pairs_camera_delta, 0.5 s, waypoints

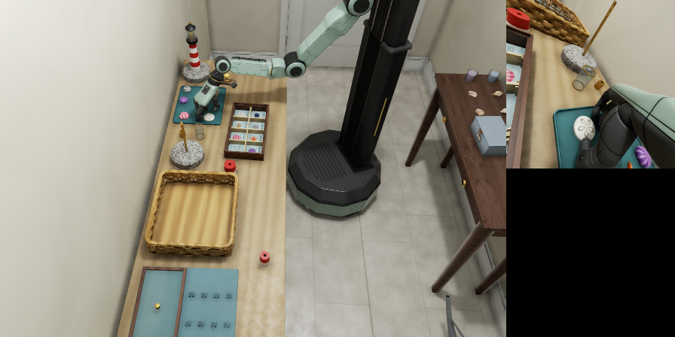R -222 -266 2120, 0 62 79, -74 53 -41, 33, tips 21 20 133, 21 92 135, 8 52 90, -13 48 80. Base. Camera 1522, 0 -62 -79

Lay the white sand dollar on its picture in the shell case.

position x=+1 y=+14 z=+16 rotation rx=+0.0 ry=-0.2 rz=+0.0 grip=+1 thumb thumb_x=+0 thumb_y=+0 thumb_z=+0 index index_x=+0 index_y=+0 index_z=+0 middle middle_x=+0 middle_y=+0 middle_z=+0 ring ring_x=+0 ring_y=+0 ring_z=+0 | base forward=+0 left=+0 turn_left=+0.0
